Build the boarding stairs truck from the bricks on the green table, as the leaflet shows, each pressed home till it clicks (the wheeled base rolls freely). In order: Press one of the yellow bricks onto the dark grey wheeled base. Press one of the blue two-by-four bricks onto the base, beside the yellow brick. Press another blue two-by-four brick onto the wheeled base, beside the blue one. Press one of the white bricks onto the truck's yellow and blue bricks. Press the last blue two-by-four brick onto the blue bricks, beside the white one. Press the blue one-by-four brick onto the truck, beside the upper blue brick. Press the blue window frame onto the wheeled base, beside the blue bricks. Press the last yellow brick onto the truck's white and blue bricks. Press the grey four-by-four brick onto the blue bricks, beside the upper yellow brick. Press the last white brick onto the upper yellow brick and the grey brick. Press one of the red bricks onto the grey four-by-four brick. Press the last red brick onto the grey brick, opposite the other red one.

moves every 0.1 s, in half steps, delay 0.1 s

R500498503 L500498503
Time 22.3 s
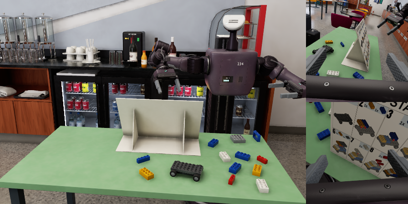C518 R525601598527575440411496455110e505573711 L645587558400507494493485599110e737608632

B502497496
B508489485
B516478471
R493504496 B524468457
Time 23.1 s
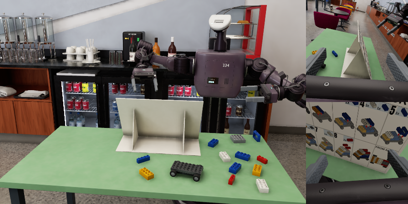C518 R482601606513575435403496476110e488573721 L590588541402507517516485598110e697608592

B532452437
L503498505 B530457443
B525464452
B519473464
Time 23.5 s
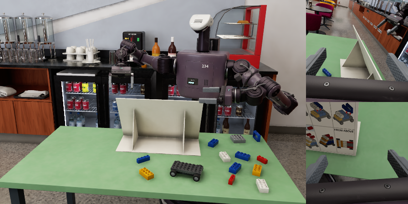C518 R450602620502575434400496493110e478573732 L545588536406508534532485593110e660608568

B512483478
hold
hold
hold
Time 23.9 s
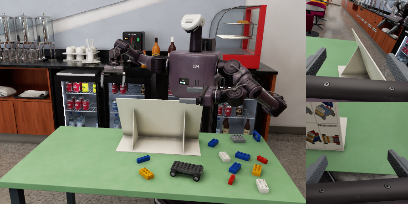C518 R444601624499575434400496497110e475573735 L536587537408507537536485592110e652608564

hold
hold
hold
hold
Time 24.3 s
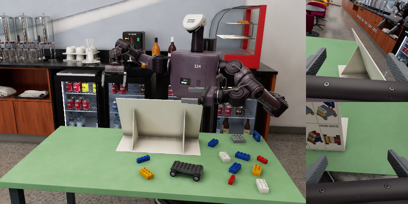C518 R444601623499575434400496497110e475573734 L536588537407507537536485592110e651608564

hold
hold
hold
L494514495498498499473
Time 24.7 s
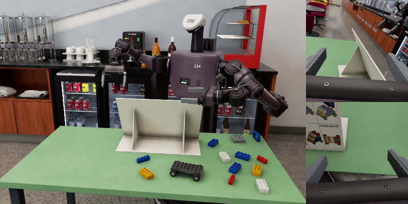C518 R444601623499575434400496497110e475573734 L536587537407507537536485592110e651608564

L486530486497494495500
L478542477493484489500
L472552472491476482500
L465566466489468475500
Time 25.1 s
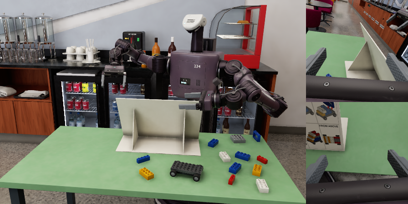C518 R444601623499575434400496497110e475573734 L531597532405516527525487596110e650608564

L459578461487462471500
L457584457490458468500
L454586455492458465500
L454586455495458465500
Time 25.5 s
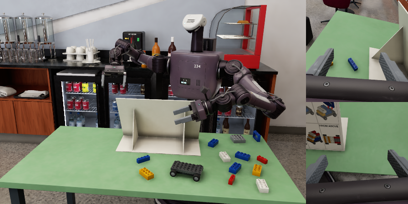C518 R444601623499575434400496497110e475573734 L522615522408540497493491599083e646610562

L454586455498458465500
L454588455502458463500
L454586455505458463500
L455582458507462467500
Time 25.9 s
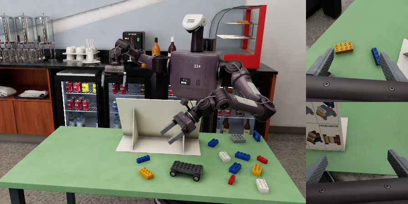C518 R444601623499575434400496497110e475573734 L511634512427563472462496592083e629612556

L458574463509466471500
L464564468508470475500
L472552474507478482500
L480538481505486488500
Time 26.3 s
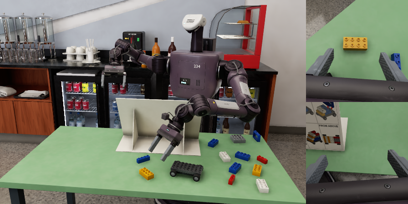C518 R444601623499575434400496497110e475573734 L503649505447577463443500582083e611610554

L486526486
L494512495501498498500
hold
hold
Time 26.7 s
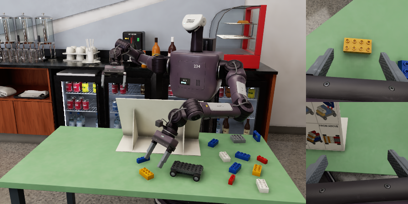C518 R444601623499575434400496497110e475573734 L501653503451579463440500580083e606610554

L502498501
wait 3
L503496503
hold
hold
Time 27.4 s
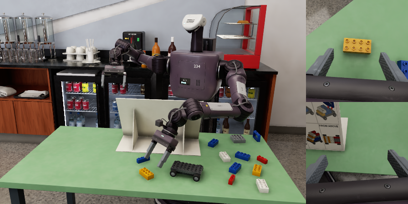C518 R444601623499575434400496497110e475573734 L501652503450578463440500580083e607610554

hold
L495510496
L488522490499498502500
L480530486
L479534485
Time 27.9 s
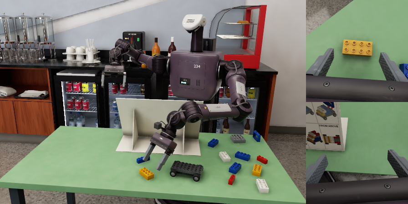C518 R444601623499575434400496497110e475573734 L498657501450578462439500580083e604610555

L483528486
L488522490
L491516492
L494512495
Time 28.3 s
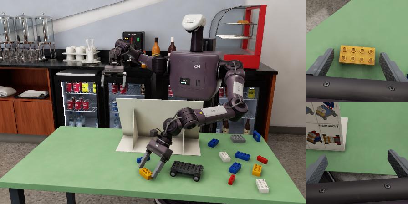C518 R444601623499575434400496497110e475573734 L494663498450578462439500580083e599610555

hold
hold
L502498501
L502498501500500500469
L502498501
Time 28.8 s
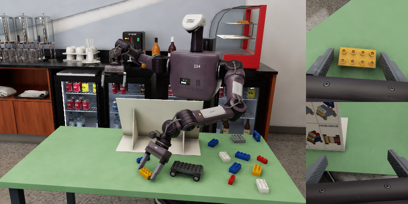C518 R444601623499575434400496497110e475573734 L494663498450578462439500580083e599610555

hold
hold
hold
hold
hold
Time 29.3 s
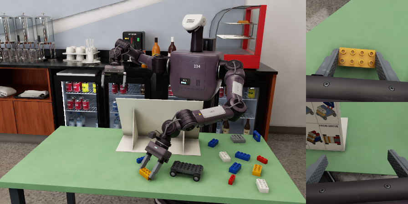C518 R444601623499575434400496497110e475573734 L494664498450578462439500580063e599610555

hold
L503482500e496502502
L506464502500502500500
L517448504500512500500
L536440501500522500500
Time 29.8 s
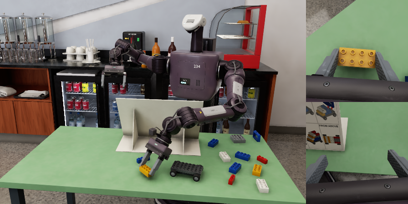C518 R444601623499575434400496497110e475573734 L495657498449578464442501582063e600609555

L562442500500534500500
L584450502500544500500
L598460503502550501500
L606468504503552500500
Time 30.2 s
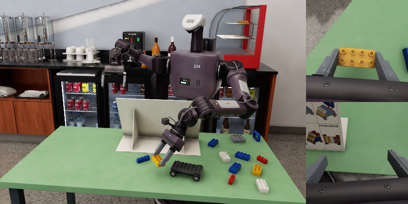C518 R444601623499575434400496497110e475573734 L511646498440578480470501595063e615605551

L606480504501552498500
L603488504500550500500
L594498505502546501500e538462492
L584506505503542500500e528450492
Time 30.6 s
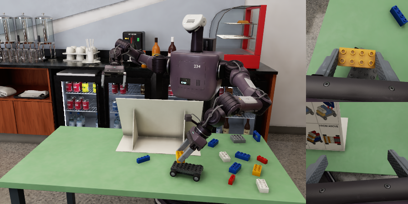C518 R444601623499575434400496497110e475573734 L533644499437578503506501600063e627598550

L573514503501536498500e516452493
L560520503500530500500e506462492
L546526501500522500500e498472493
L531528500500516500500e491480495
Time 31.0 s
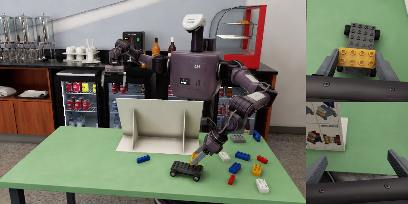C518 R444601623499575434400496497110e475573734 L546648500440578518529500596063e630589548

L517526501500510500500e490488497
L509520502
L503510503
hold
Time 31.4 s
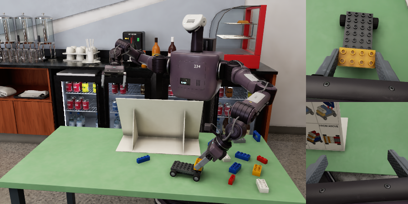C518 R444601623499575434400496497110e475573734 L548653500441578521533500594063e629588548

hold
L500502503
L500508503
L500508503e497494497
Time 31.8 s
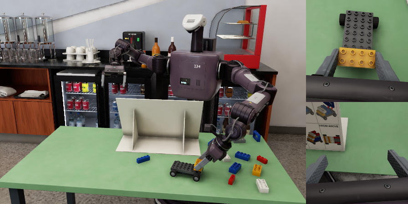C518 R444601623499575434400496497110e475573734 L548654500441578521533500594063e629589548

L500506503e498492499
L502502501498500499500e498492499
L502504501e497494500
L502506501e496496499
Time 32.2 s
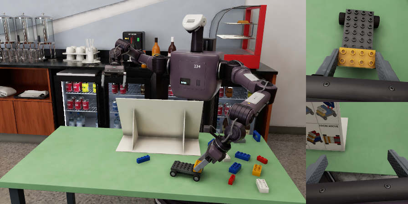C518 R444601623499575434400496497110e475573734 L548655500441578520533500594063e629587548

L503510500e494500501
L504516501500500497500e493500499
L506520499
L506524499498500496500
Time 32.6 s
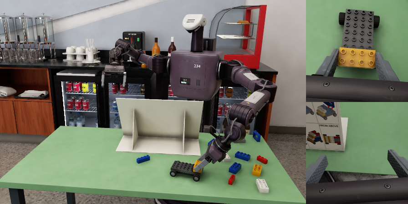C518 R444601624499575434400496497110e475573734 L548655500441578520533501594063e629586548

L506528499
L506528499499500494500
hold
hold
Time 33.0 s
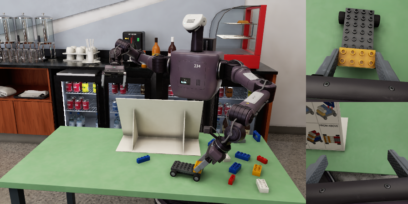C518 R444601624499575434400496497110e475573734 L548655500441578520533500594063e628586548

hold
L504512501500500497500
L502502501500500500515
L500500503
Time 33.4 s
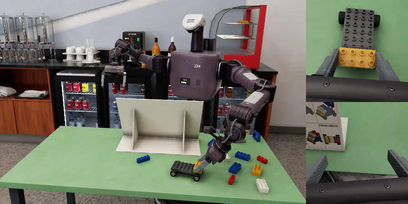C518 R444601623499575434400496497110e475573734 L548655500441578521534500594063e628586548

L502500501
hold
hold
hold
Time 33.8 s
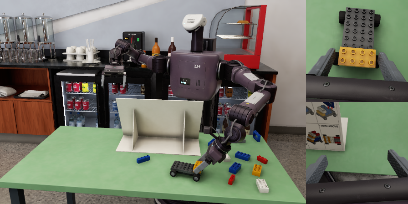C518 R444601623499575434400496497110e475573734 L548656500441578521534500594078e629586548

L503496503
L503482503500498500500
L506466502500496500505
L518452507500494500500
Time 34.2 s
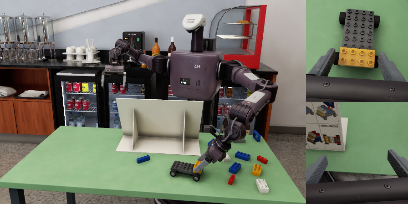C518 R444601623499575434400496497110e475573734 L548652500441578520532500595078e631585548

L534446512500486500500
L560450521500472500500
L585460531500460500500e629494560
L600472536500452500500
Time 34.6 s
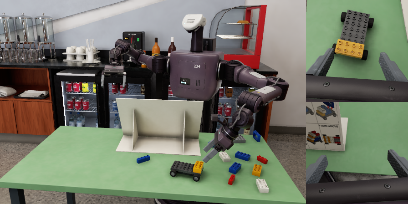C518 R444601623499575434400496497110e475573734 L561642504439579507513501599083e652583556

L603480541500450500500
L604490547500450500500
L602498550501452498500
L601506554501452498500
